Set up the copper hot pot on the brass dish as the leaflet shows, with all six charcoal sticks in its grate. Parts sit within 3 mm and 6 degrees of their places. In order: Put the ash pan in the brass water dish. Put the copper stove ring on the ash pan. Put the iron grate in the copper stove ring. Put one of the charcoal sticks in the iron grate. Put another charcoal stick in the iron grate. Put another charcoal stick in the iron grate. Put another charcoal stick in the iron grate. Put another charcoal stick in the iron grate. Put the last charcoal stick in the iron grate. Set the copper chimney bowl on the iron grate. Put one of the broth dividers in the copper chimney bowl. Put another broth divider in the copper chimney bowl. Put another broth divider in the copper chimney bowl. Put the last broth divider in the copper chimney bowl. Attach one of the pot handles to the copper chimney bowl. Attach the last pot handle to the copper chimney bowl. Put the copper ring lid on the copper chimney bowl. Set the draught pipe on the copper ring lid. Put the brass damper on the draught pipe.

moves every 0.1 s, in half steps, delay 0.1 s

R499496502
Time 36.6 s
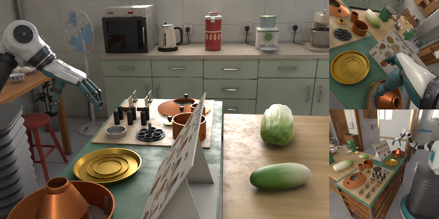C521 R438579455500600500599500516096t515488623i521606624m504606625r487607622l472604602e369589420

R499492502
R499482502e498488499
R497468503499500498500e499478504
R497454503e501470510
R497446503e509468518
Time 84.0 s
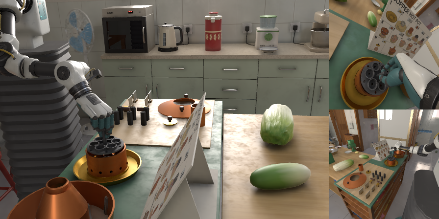C521 R448614484500600500585500447001t516535624i516556625m506545562r490543556l478542551e357560536

R499496502498486501500
R499498502500488500500
R497506503500490500500
R497516503
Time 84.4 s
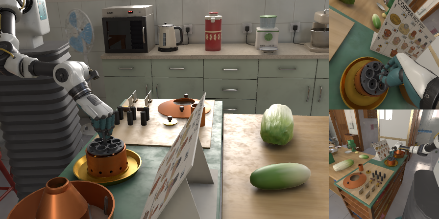C521 R449614484499600500589500455001t516535624i516556625m506545562r490543556l478542551e358559536

R497524503
R499526502
R499526504
R499522504
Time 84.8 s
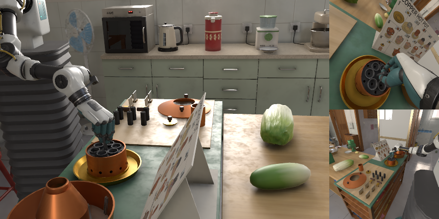C521 R448619483499600500590501457001t516535624i516556625m506545562r490543556l478542551e359561538

R499516504
R497508503
hold
R497496503
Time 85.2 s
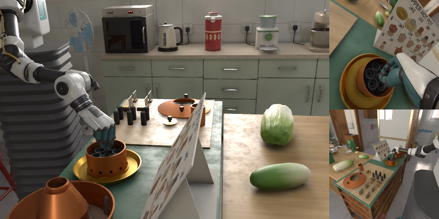C521 R449624484499600500590501457001t516535624i516556625m506545562r490543556l478542551e361563540

hold
hold
R499496502t501516494i502485494
Rt501506498i501495498
Rt500499500i500501500
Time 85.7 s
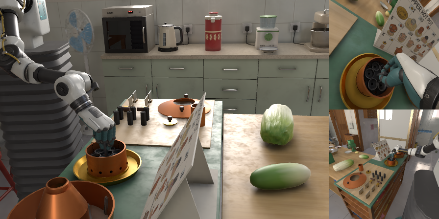C521 R449624483499600500590500457001t516535624i516556625m506545562r490543556l478542551e362563540

R497496505t500497500i500503500
Rt500495500i499504500
Rt500494500i499507500m500499505r500498504l500499504
Rt500496500m500499504r500499504l500499503
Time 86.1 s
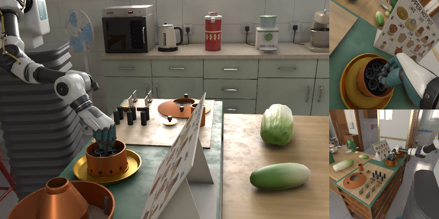C521 R449624484499600500590500457007t515531624i516560625m506545563r490543556l478542551e362563540

Rm500499507r500498507l501498506
R499494502i500501500m500500503r500499504l500500503
R499484502m500498505r500500503l500500503
R499472502m500499504r500500502l500500502
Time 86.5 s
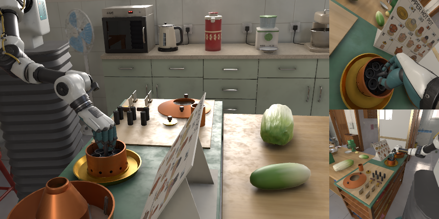C521 R448624484499600500590501457012t515528624i515566625m507544569r490541563l478540557e362563540

R497462503r500500502
R499458502r500500502
R499468502m500501502r500500502l501500501
Rr500499501
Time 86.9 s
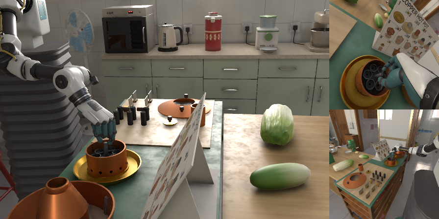C521 R449618484499600499590500457011t515528624i515566625m507543573r490541565l478540558e359561538

hold
Rl500499501
hold
R501488510500496500500t500491500i500509500
R503476526500490500500
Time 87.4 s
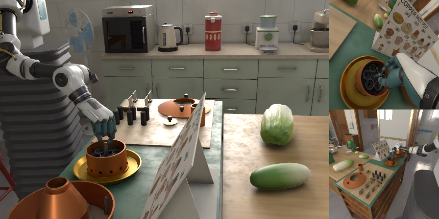C521 R449617484499600500590500457012t515528624i515566625m507544574r490540566l479539560e359560537

R508464552500480500500
R512458580500472500500
R514460600500468500500
R514468615500468500500
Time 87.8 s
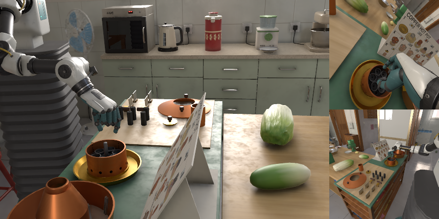C521 R450611494499600499595500469025t515519624i515575625m507544574r490540566l479539560e355558535

R514480623502470499500
R514488625502472499500
R515496627502472499500
R516502624500472500500
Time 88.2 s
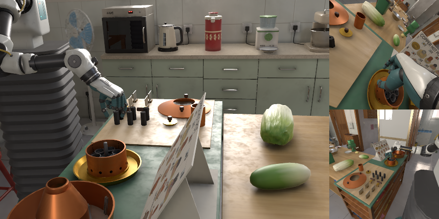C521 R453608517500600499599500488025t515519624i515575625m507544574r490540566l479539560e350560535

R514508623500472500500
R514514623502472499500
R513520621502472499500
R514526623502472499500
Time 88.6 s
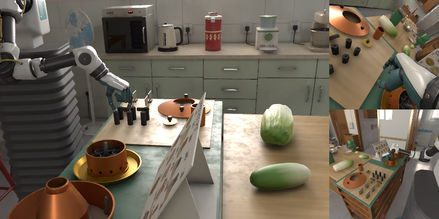C521 R456610540500600500600500507025t515519624i515575625m507544574r490540566l479539560e352570544

R514532617500472500500
R512538611500470500500
R509540593500470500500
R506534567500476500500
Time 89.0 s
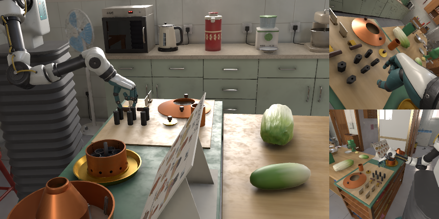C521 R458617561500600500597500526025t515519624i515575625m507544574r490540566l479539560e357582561

R503522541500484500500
R501510518
hold
hold
